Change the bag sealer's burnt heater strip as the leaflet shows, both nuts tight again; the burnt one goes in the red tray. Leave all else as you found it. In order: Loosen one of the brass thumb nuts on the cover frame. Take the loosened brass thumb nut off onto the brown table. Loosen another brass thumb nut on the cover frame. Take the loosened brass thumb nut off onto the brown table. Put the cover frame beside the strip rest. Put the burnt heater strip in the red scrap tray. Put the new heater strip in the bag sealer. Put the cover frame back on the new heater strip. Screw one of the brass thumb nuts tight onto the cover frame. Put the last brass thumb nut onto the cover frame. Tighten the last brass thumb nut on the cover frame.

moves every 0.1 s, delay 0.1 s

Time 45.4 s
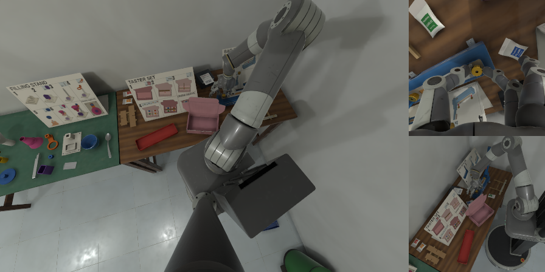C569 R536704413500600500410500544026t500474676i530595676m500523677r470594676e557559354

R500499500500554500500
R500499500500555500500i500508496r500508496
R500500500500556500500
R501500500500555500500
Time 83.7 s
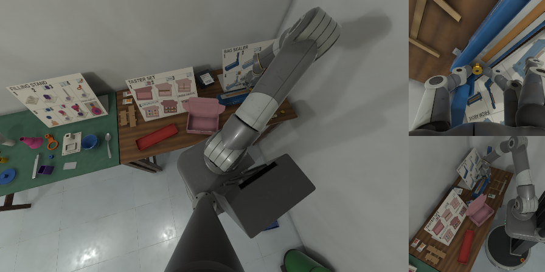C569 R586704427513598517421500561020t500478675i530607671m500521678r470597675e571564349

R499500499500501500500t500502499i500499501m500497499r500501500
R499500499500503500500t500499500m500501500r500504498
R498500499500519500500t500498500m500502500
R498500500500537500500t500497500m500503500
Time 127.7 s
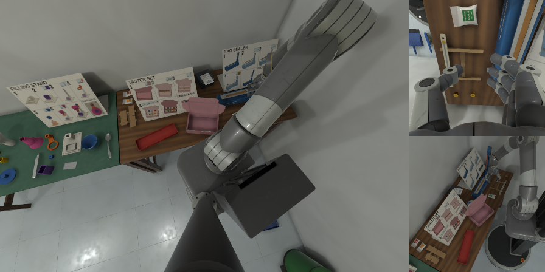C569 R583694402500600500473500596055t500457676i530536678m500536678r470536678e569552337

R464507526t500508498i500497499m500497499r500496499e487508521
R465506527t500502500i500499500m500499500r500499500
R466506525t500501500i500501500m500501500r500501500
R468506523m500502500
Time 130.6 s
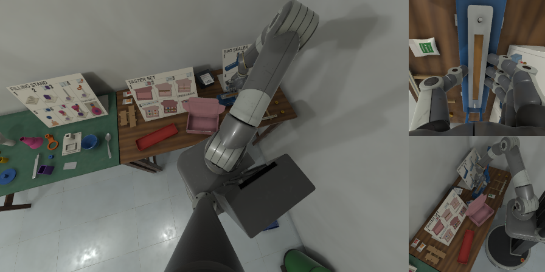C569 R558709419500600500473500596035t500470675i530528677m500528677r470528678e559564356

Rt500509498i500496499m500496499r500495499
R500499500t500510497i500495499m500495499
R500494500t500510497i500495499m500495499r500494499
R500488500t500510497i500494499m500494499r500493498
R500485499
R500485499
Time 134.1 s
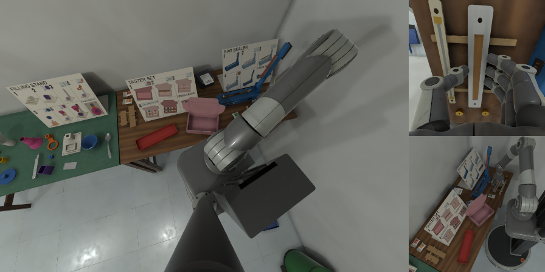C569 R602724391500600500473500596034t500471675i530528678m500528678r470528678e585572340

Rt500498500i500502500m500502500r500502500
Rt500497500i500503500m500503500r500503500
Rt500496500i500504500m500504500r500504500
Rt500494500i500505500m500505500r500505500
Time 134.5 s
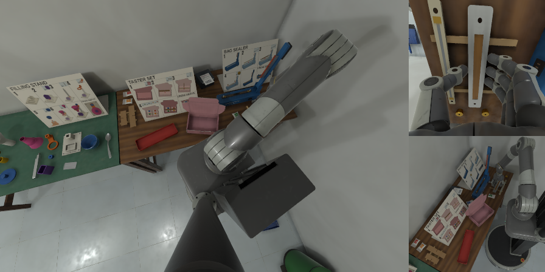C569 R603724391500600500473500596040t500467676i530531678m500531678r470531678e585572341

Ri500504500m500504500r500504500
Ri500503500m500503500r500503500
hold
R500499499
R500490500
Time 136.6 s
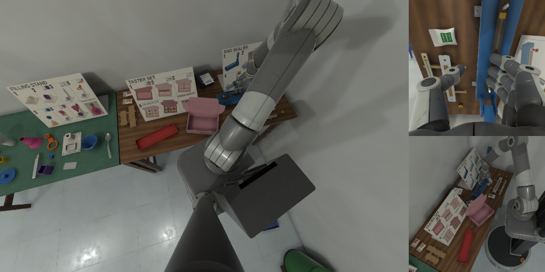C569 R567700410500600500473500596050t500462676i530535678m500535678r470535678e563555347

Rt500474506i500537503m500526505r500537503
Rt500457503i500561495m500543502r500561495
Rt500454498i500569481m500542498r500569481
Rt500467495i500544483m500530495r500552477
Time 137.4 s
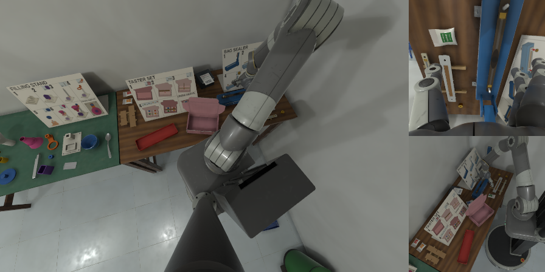C569 R567700410500600500473500596152t500409677i530620661m500590678r470622659e563555347

R500495500t500511499m500488500
R500490500e501495494
R500484500t500510499m500490499e500492492
R500479500t500508499m500489499e497489490
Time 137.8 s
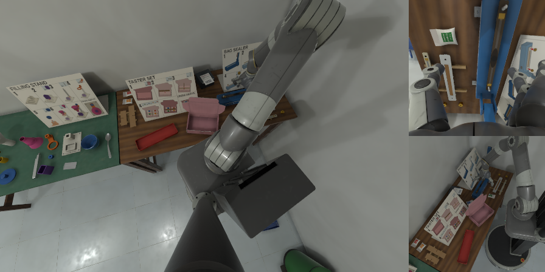C569 R567697410500600500473500596136t500418676i530624657m500578678r470620661e563553344

R499474500t500508500m500489500e496486488
R499469501500501500500t500507500m500488500e494484486
R500467501500504500500t500507500m500487500e492484486
R499466501500509500500t500507500m500488500e490484486
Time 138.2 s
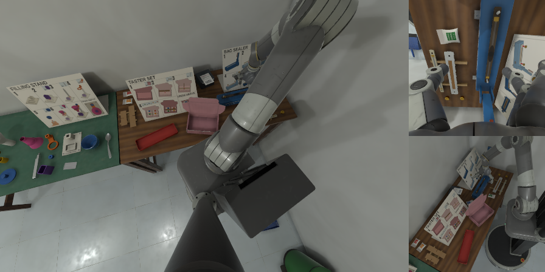C569 R567684410500600501474500597113t500427676i530624657m500564678r470620661e560546338

R499465501499519500500t500508500m500488500
R499465501499529500500t500508500m500488499
R498465503500536500500t500509500m500488494
R498465503500541500500t500510500m500488489
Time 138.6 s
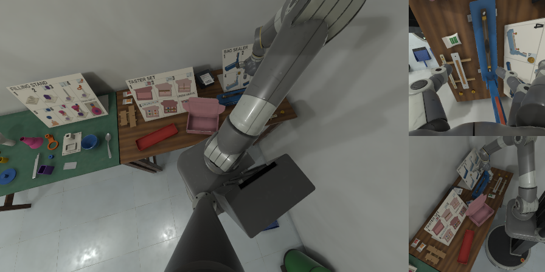C569 R567668411501600500509500600090t500435676i530624657m500549677r470620661e552538333

R498465503500545501500t500510500m500487484
R497466504500548501500t500510500m500489488
R497469505499550500500t500509499m500490493e485493495
R496473506499552500500t500511492m500490498
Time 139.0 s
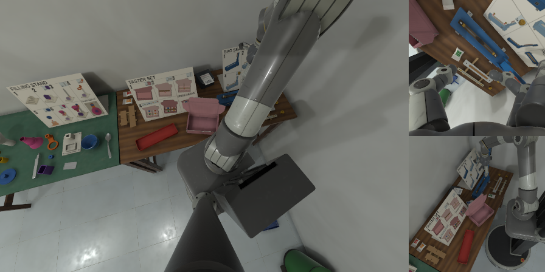C569 R566653413500600501573500568063t500446676i530624657m500532661r470620661e544533330

R496479506500553500500t500512488m500495500
R495484507500552500500t500512484m500495500
R495492506500550500500t500512488
R496499506500549500500t500509493m500498500
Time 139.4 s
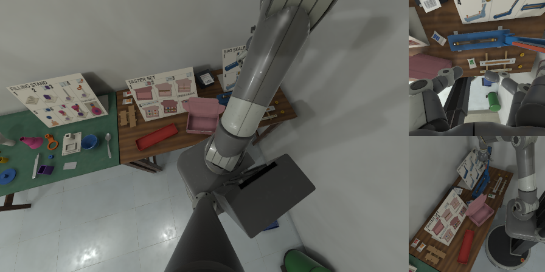C569 R564644416500600500600500492039t500462662i530624657m500525660r470620661e537532330

R497506506500548500500t500507498e495503508
R497513505500547500500t500506500
R498521504500543500500t500505501
R497526504500539500500t500504500
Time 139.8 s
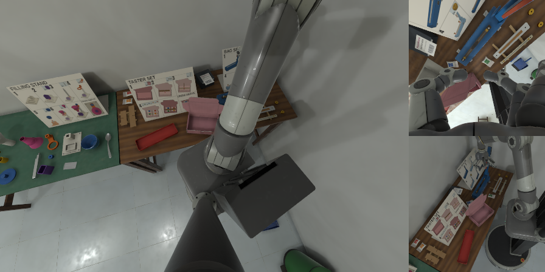C569 R562648418500600500568500427029t500471658i530624657m500524660r470620661e535534335

R498530503500533499500
R499533502501525499500
R499535501501514500500
R499535501500505500500e505512515
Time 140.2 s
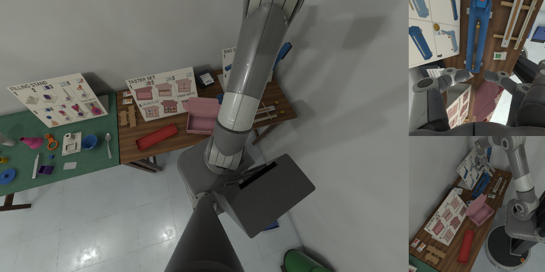C569 R562662419500600500529500404026t500474658i530624657m500523660r470620661e533539343

R500535501e507512514
R499535500
R499535500
R499534500
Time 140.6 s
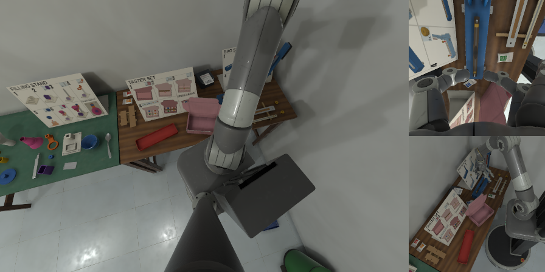C569 R561678419500600499527499404026t500474658i530624657m500523660r470620661e536546350

R500534500
R500534500
R500530500
R500526500
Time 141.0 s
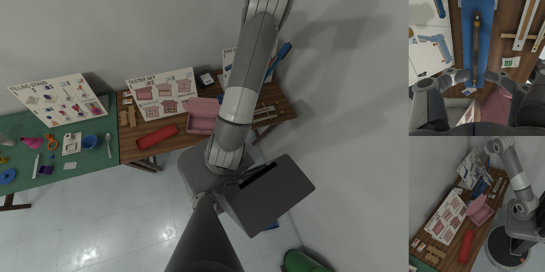C569 R561694420500600499527499404026t500474658i530624657m500523660r470620661e538554357

R500521500e506511507
R500516500
R500512500
R500509500
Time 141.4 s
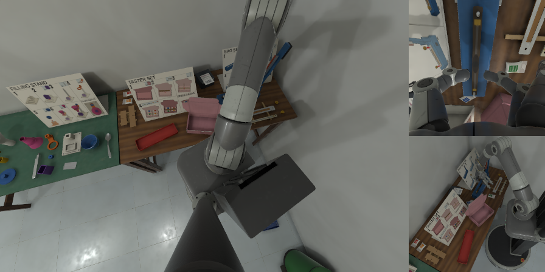C569 R561702420500600500527500404026t500474658i530624657m500523660r470620661e539558360

hold
R500501499
hold
hold
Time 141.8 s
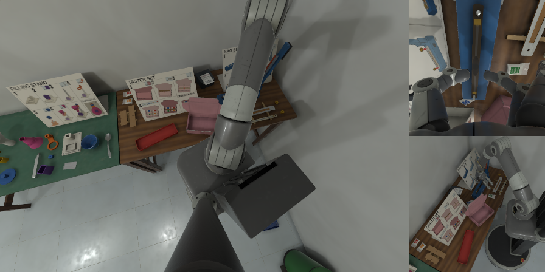C569 R561704420500600500527500404026t500474658i530624657m500523660r470620661e540559361

R500509500
R500518500
R500518501
R500512501
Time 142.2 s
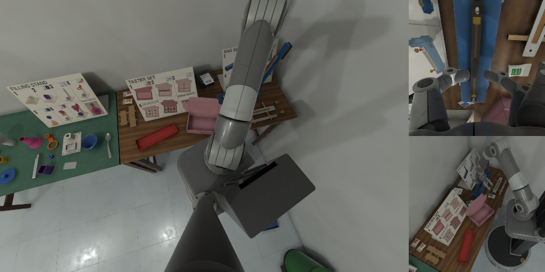C569 R561709419500600500527500404026t500474658i530624657m500523660r470620661e540563363

R500506500
hold
hold
Rt500503500m500496500
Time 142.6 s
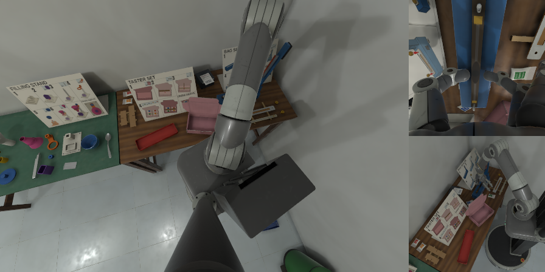C569 R561712420500600500527500404026t500474658i530624657m500523660r470620661e540564364

Rt500504500m500495500
Rm500495500
Rt500504500m500495500
Rm500495500
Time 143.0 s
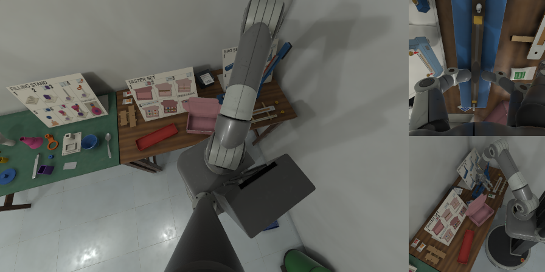C569 R561712420500600500527500404017t500477658i530624657m500518660r470620661e541564364

Rt500504500m500495500
Rt500504500m500495500
Rt500504500m500495500
Rt500501499m500497499
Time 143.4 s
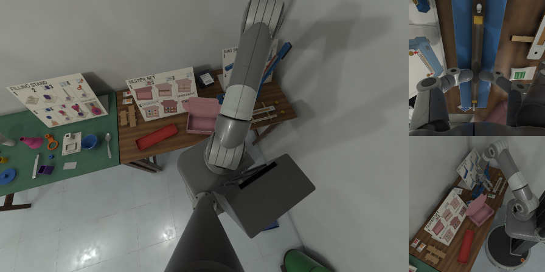C569 R561712420500600500527500404011t500480659i530624657m500514661r470620661e541564364

Rt500502498i500496503m500495497r500502498
Ri500493506m500495496r500500499
R500498500t500504498i500493506m500494497r500499500
R500493500i500494505
R500488500t500505498i500494505m500493497r500502499
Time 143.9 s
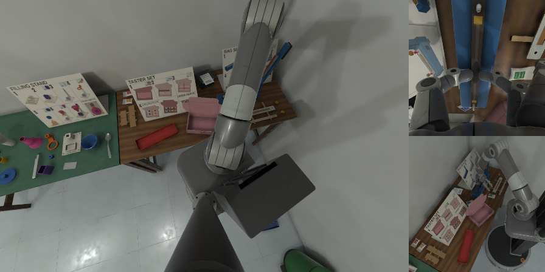C569 R561711420500600500527500404010t500480658i530618663m500513660r470615665e540563363

R500486500i500494504m500492496r500502498
R500485500t500506497i500495503m500491496r500501499
R500487500i500496502m500491495r500498501
R500492500t500507496i500494504m500490495r500493505
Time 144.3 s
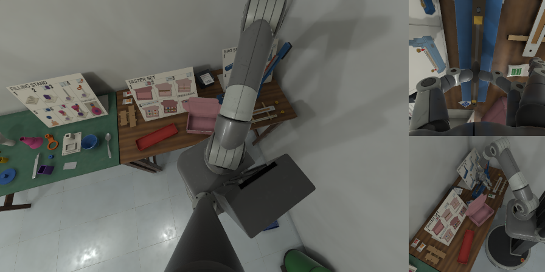C569 R561705420500600500527500404010t500480659i530610668m500513660r470615665e539559361

R499497499500500500500i500492505m500489494r500492505
Rt500508496i500492505r500492505
R500500500m500488493r500494504
R500498500500499500500t500509495i500495502r500493504
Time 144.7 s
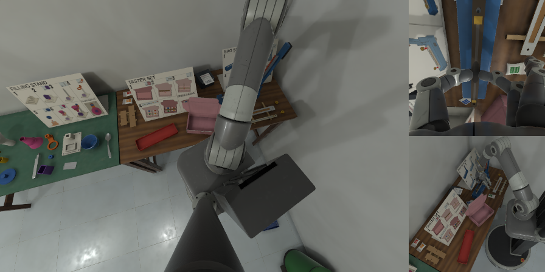C569 R561703420500600500527500404010t500480659i530603673m500513660r470607670e539558361

R500489500500491500500
R499477499500482500500i500496502e506485487
R496463497500476500500i500496502m500487493r500496502e505477479
R493455496500473500500e501473474
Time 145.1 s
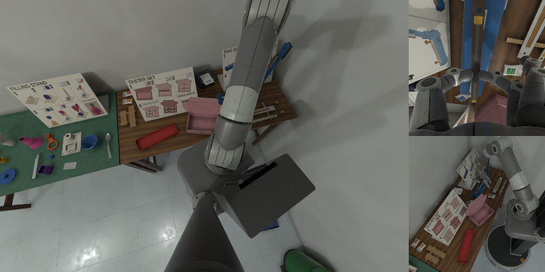C569 R561697419500600500545500411010t500480659i530598675m500513660r470601674e540552355

R487454494500470500500r500496502e498473472
R482456491499468500500e497474472
R478461488499466500500
R473466486499463501500
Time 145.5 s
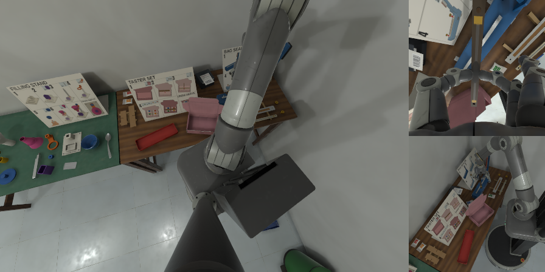C569 R554676416501600501581500442010t500480659i530595676m500513660r470597676e539540342

R467471483499461501500
R462475480499460500500
R456479477499459500500
R450482474499458500500
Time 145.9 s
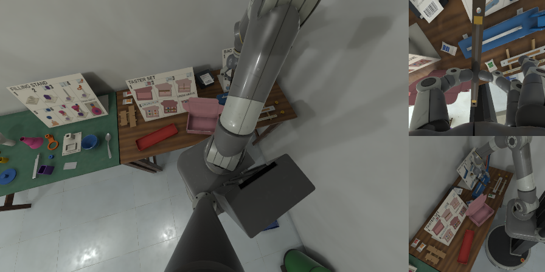C569 R541665409500600501600500491010t500480659i530595676m500513660r470597676e535533332

R447487472499458500500
R446491472499459501500
R446495472499459501500e490493483
R446499472499459500500e491495487
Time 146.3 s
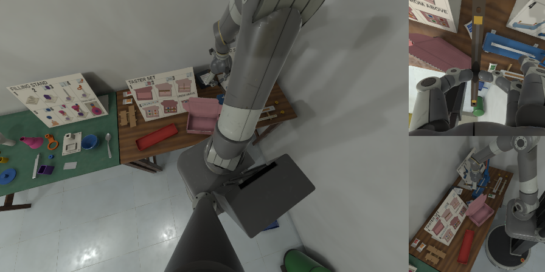C569 R515658395500600501579499561010t500480659i530595676m500513660r470597676e527526319

R447502472499460500500
R446504472499461501500
R446505472499463501500
R446506472499465501500
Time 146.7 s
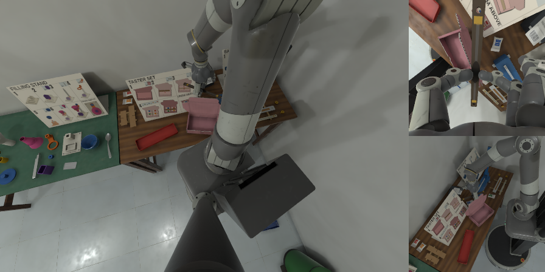C569 R491660382501600501528499596010t500480659i530595676m500513660r470597676e521524316

R446506472499467501500
R447506472499470500500
R447506472500473500500e490505514
R446507473500476501500
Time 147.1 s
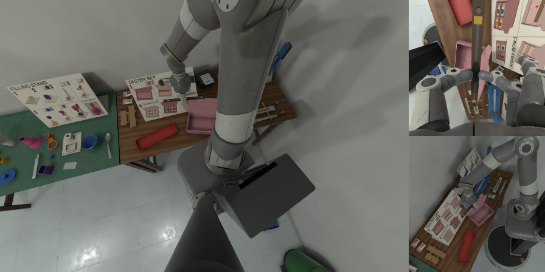C569 R467662370501600500478500598010t500480659i530595676m500513660r470597676e516525320

R448508474499483501500
R450510474499490501500
R454514475500495501500
R458517477
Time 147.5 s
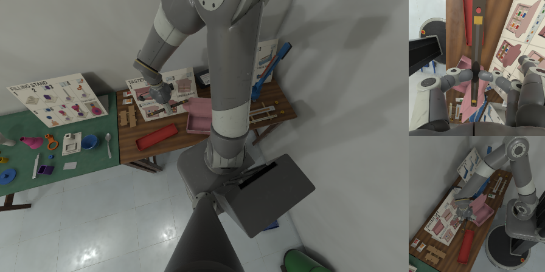C569 R444667358501600500456500590010t500480659i530595676m500513660r470597676e506530328

R462519480
R466521483
R470525485e472518516
R474529486e472520516
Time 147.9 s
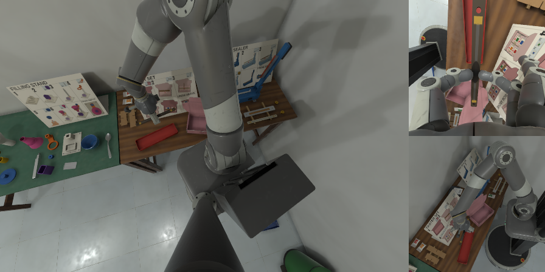C569 R429674350501600500456500590010t500480659i530595676m500513660r470597676e496535334

R479532489e471520513
R483535491e471521511
R487538493e472523510
R491540495e472524510
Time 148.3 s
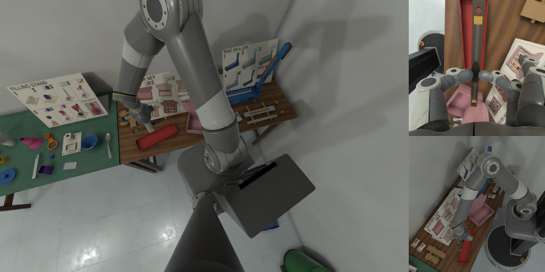C569 R418691344501600500456501590010t500480659i530595676m500513660r470597676e479548342

R495542498e473524509
R499542499e475525507
R500533500e482520505
R501522501
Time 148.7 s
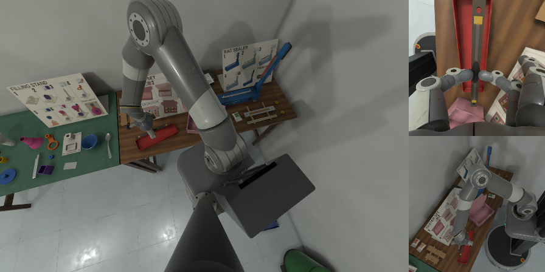C569 R416710343501600500456501590010t500480659i530595676m500513660r470597676e468559346

R502510501
R501502500
hold
R500500500
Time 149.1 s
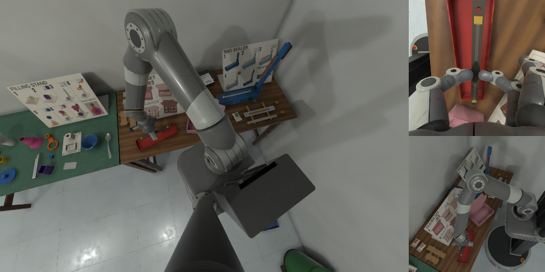C569 R416714343500600500456500590010t500480659i530595676m500513660r470597676e467560346

R500501500
R503507496500499500500
R505513492500498500500
R504518493500498500500
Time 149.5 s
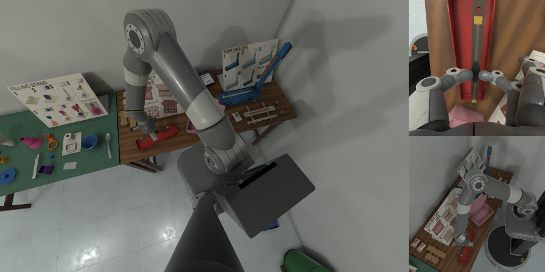C569 R417716342500600500455500589010t500480659i530595676m500513660r470597676e465562345

R502519497500498500500
R501516499
R501510500t500507496m500491495r500499500
R501505500t500502499m500497499
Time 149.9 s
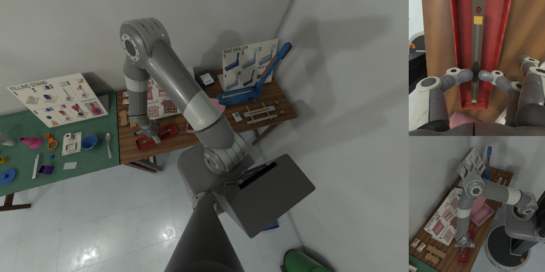C569 R418724340500600500453500588010t500480659i530595676m500513660r470596676e461566345

Rt500499500m500501500r500501500
Rt500498500m500502500r500501500
Rt500496500m500504500
Rt500495500m500505500
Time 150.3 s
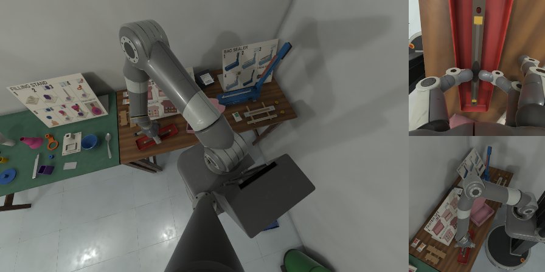C569 R418725341500600500453500588012t500479658i530595676m500514660r470597676e460566345

Rt500495500
Rt500495500
Rm500502500
Rt500496501
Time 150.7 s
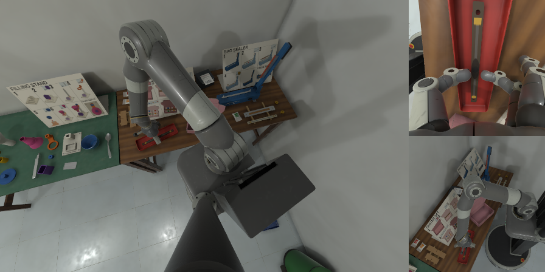C569 R418724341500600500453500588020t500475658i530595676m500518660r470597676e460566345

R500499500
R500492499
R501483499
R504476500t500504500i500513493m500501500r500512493
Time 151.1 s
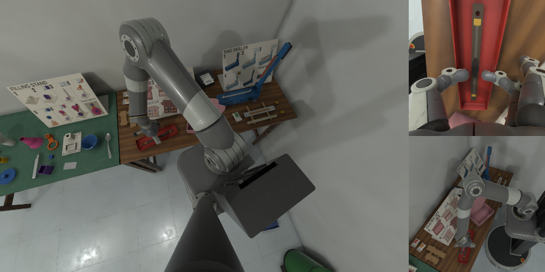C569 R418721340500600500453500588024t500472659i530595676m500519660r470597676e463563345

R509474501i500517491r500520488
R522480501t500505499i500520488r500520487
R537488500i500516489r500514490e522481499
R546492501i500512490r500509492e523482498
